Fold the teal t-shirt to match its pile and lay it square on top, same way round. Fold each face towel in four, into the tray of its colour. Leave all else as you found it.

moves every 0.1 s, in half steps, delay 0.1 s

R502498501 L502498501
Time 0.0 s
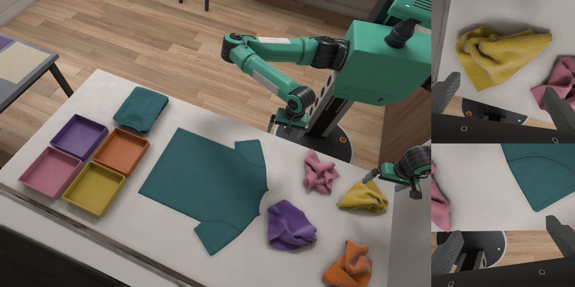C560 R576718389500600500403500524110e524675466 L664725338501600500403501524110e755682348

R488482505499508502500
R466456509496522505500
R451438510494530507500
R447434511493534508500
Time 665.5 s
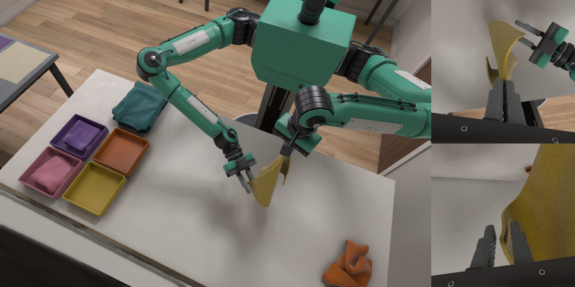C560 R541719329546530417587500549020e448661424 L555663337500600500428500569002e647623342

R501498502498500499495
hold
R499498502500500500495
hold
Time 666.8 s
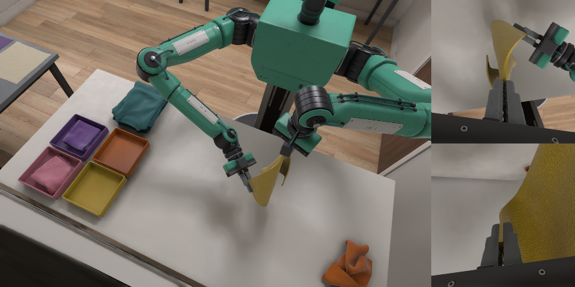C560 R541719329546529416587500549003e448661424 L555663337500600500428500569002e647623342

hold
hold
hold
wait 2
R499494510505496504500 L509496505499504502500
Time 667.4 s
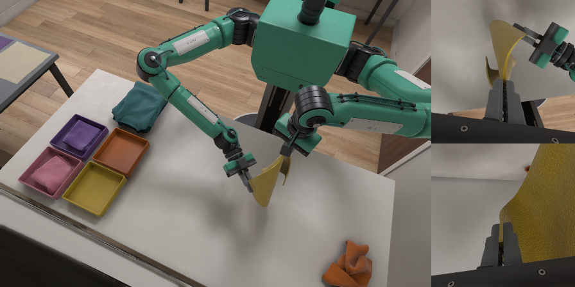C560 R541719329546529416587500549003e448661424 L555663337500600500428500569002e647623342

R494490519508494507500 L515494506496512505500e520500502
R490486526512492508500 L518494510494516507500e526498504
R488484532516490509500 L520494510494518507500
R488482534517488511500 L520494510494520507500
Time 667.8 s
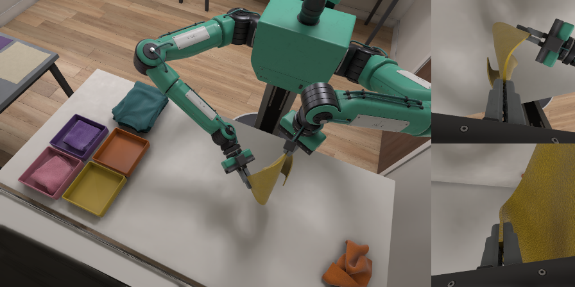C560 R539717334549539422585500553003e448650426 L558663339496600497436500577002e652623343

R485482535519488514500 L520496510493522508500
R485480537519488514500 L519496512493522510500
R484478539521486515500 L521498513493524510500
R483476543520486516500 L521500513495526511500
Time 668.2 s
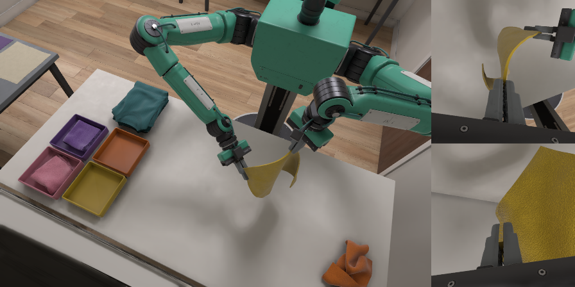C560 R536714342551553433579500561003e451630429 L563662340488599493449500586002e660625343

R481474544522486517500 L521502515494528513500
R481476544522486519500 L521504515494528513500
R483476543520484518500 L521508515494528513500
R489478536516486515500e537438515 L516508511497524512500
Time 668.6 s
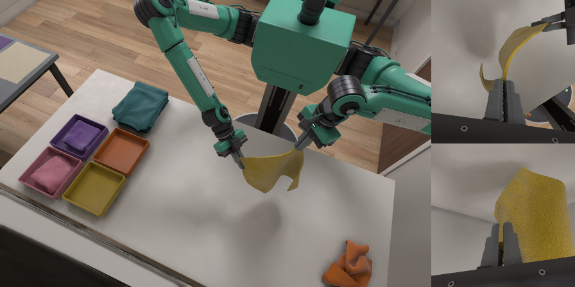C560 R532709351550569447573500569003e461608434 L567664343478597492468500595002e669630343

R490486528513490512500e517468513 L510506509498518508500
R487492523511492512500e507484512 L505506510498514506500
R485490521509494511500e503488511 L505508510498512506500
R488484528511492514500e508480515 L509510511498518508500
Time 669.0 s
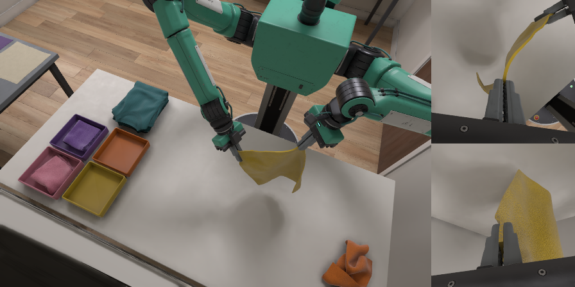C560 R529707356547577456568500573003e464602437 L568666344472596494478500598002e674634343

R487480538516486517500e518470518 L514516515498524512500
R485480544519484520500e526466518 L517524520498528514500
R486478542518484522500e526466516 L515526519499528516500
R486480542518484524500e526470512 L511528518500530515500
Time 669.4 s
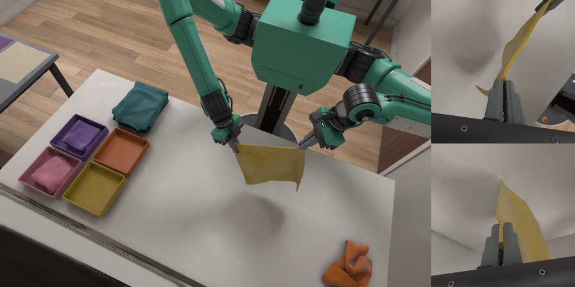C560 R526703364539587470561500579003e469595442 L571670347462592499497500600002e682641345

R484482539516484524500e520476510 L507528519500528515500
R485482537515486521500e512486508 L505530518500526513500
R487484536515486521500e507492506 L505532518502526513500
R488484534513486520500e503496503 L504532520503526511500
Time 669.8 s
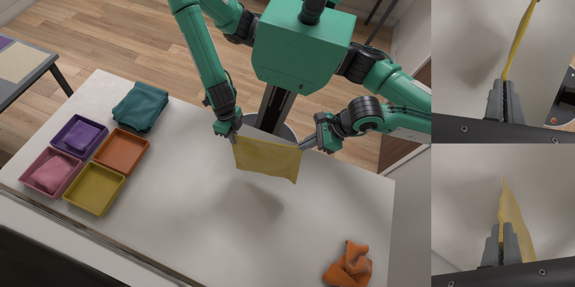C560 R523699371526595484552500585003e472590445 L573677351454588508517500599002e689649346

R491486531513488520500e500500500 L505530518503524511500
R491486529511488520500e496504499 L503528518503522511500
R492488527509488517500e495506496 L501526517502520509500
R493490523508490515500e495504496 L499524516502518507500
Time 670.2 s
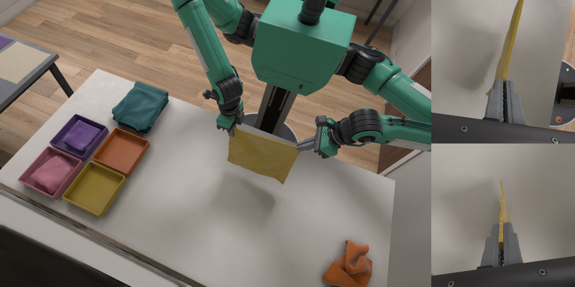C560 R521697377513599493544500590003e472590446 L574683354449584518533500594002e692656347

R494490521506492514500e500504494 L500522515502516507500
R495492515505494510500 L501514511503510505500
L500504506
hold
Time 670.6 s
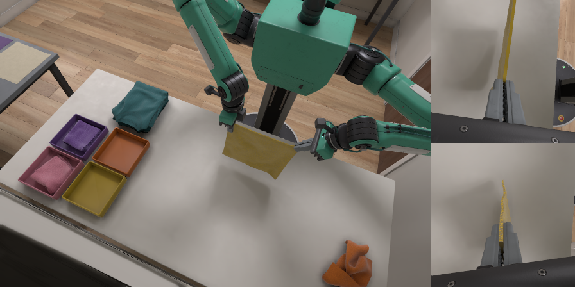C560 R520695379506600497541500591003e472590446 L574687356447582523540500592002e694659348

hold
hold
hold
hold
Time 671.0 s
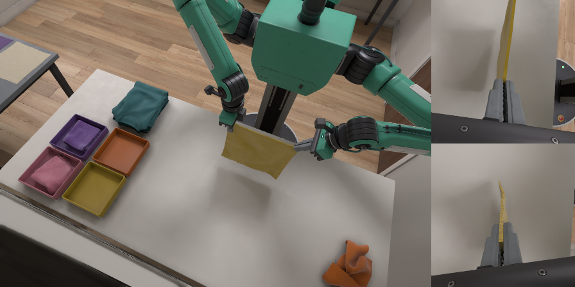C560 R520695379506600497541500591003e472590446 L574687356448582523540500592002e693659348

R499500504 L499498504
hold
hold
L499498502
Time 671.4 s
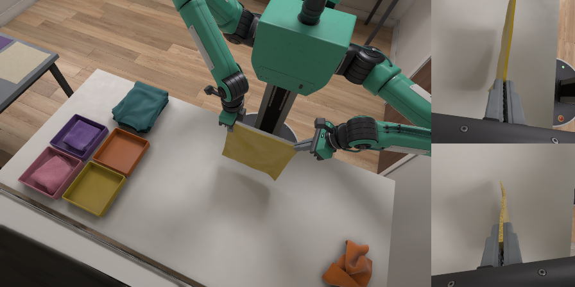C560 R520696379506600497541500591003e472590446 L573687356448582523540500592002e693658348

hold
hold
hold
hold
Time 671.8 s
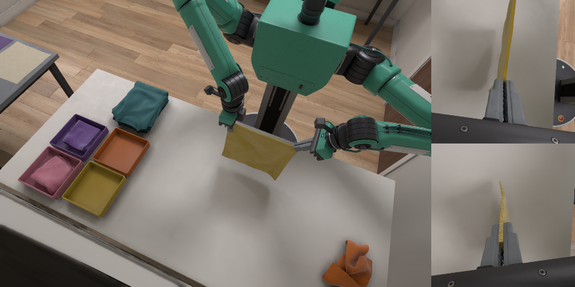C560 R520696379506600497541500591003e472590446 L573687356448582523540500592002e693658348

hold
R498510501e485518487 L498512499
R496524499e473534479 L497524497
R495532494e468542474 L495532494
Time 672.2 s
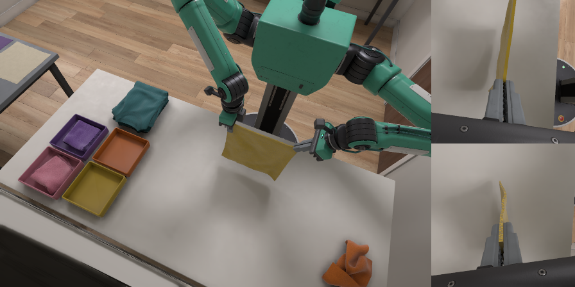C560 R520698379506600497541500591003e469593444 L573689356448582523540500592002e693660348

R496532493e468544474 L495530494
R494526492e466548475 L495524490500502500500
R493522488502498499500e468552476 L494520486502502499500
R490520485505500497500e468554476 L492518483
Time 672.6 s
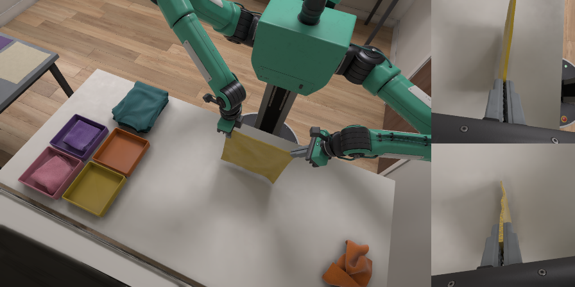C560 R519704377507600498540499592003e463602439 L572695353448582524541499591002e692662347

R491520483505500497500e469554476 L491520481505500497500
R491518483e471554477 L491520483
R491520483504500499500e475554478 L491520481503500497500
R488526478505500497500 L487524473505500497500
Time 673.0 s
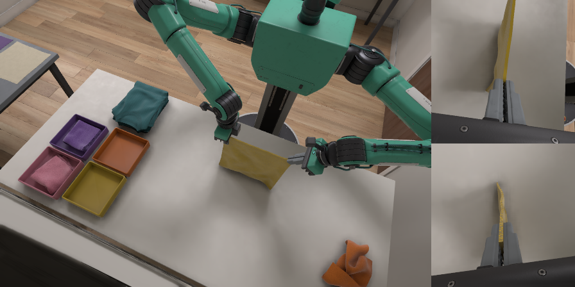C560 R517709372508600502541495591003e457613435 L570700348450582527541495591002e690664345

R484534468506500495500 L483532466507500498500e477510487
R482536461505500497500 L482536461507500498500e472512488
R484536464507498498500e505536462 L483536459505500497500
R484536464507498498500 L484536462505500497500e467520486
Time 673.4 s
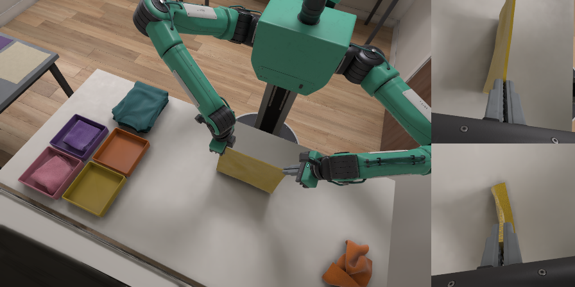C560 R513716364510599506540490591003e457620428 L566707340451581531541490591002e684667343

R483538466507500498500 L484538464506498495500e469518486
R482532463505500497500 L480532461505498497500e463510485
R483536466505500497500 L482538461505500497500
R484536464506500495500 L483536459505500497500
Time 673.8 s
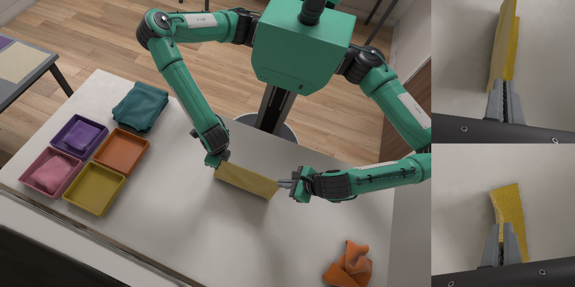C560 R510724357512599511540485590003e458629422 L562715332452581534540485590002e678671340

R482536463505500497500 L484536462507500496500
R482538463505500497500 L482536461507500496500
R483534466507500498500 L482534461505500497500
R483530466e518536466 L484530462502500499500
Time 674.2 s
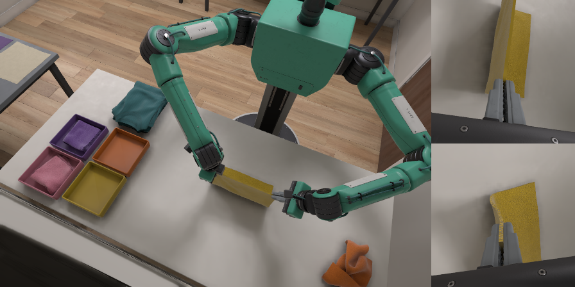C560 R506732348515598516539480590003e460638415 L559723323454580539540480589002e670675338

R483528466502500499500e519530470 L484528464502500499500
R485526466e519534472 L485528466
R482528468502500499500 L485528466501498498500
R483526466 L484526464501498498500
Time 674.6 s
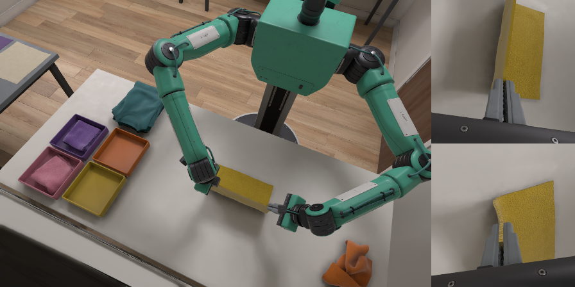C560 R502739339516597518539477589003e464644410 L555731314455580540539478589002e662678337

R483526466 L484526464502500499500
R483526466500500500500 L483526466
R483526466502500499500 L483526466501500498500
R485526466 L486526464
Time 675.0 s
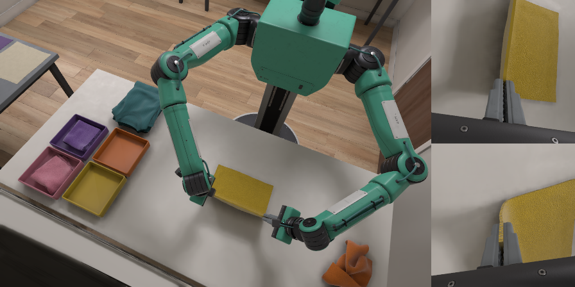C560 R499744332516597519539476589003e468652405 L551736307455579541540476589002e654681336

R485526466 L486526464501500498500e446512499
R485526466502500501500 L486526464502500499500e440508499
R484524468 L484524468
R491516483 L491514481
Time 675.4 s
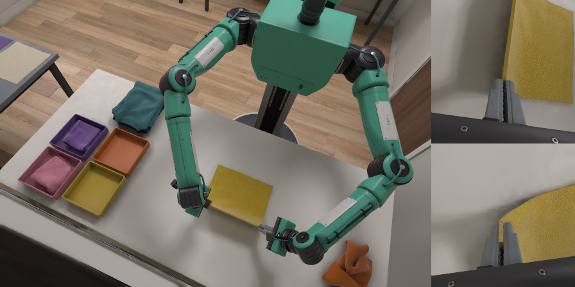C560 R496751324517596521539474588003e475661399 L548742299456579543540474588002e643683336

R495504496500500500500 L497504495
hold
hold
hold
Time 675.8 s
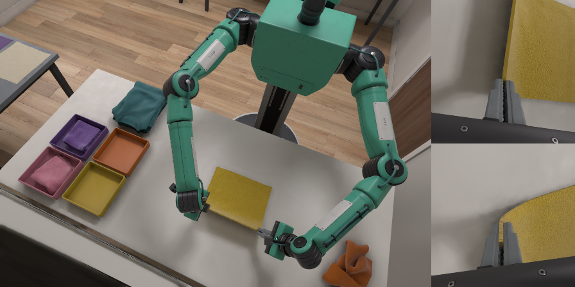C560 R495751324517596521539474588003e475662399 L548743298456579542539475588002e642684336

R499498502
R501494504498500499500 L503492505498500499500
R503484511493500502500 L506484514493500502500
R505476518491500503500 L509476519491500503500
